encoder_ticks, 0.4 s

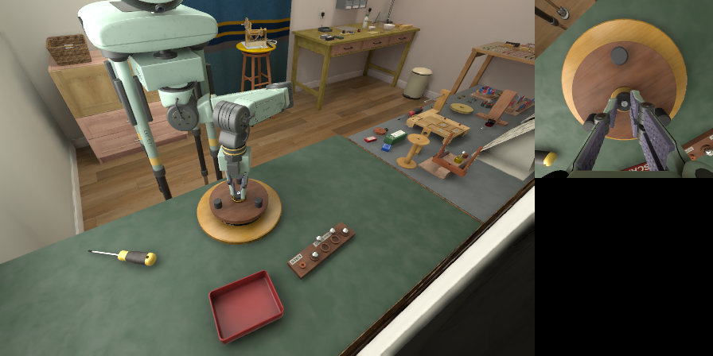R joints -65 97 70 125 73 101 155, 599 14 91, 1 0 -100, 60 80 0, 20. Torso joints 598. Base. Camera 1083 -218 619, -61 43 -67, 56 83 2
1305,3153,2849,3466,2878,3202,3811,20,598,0,0,2048

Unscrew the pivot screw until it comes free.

1307,3152,2851,3462,2876,3202,3807,10,598,0,0,2048
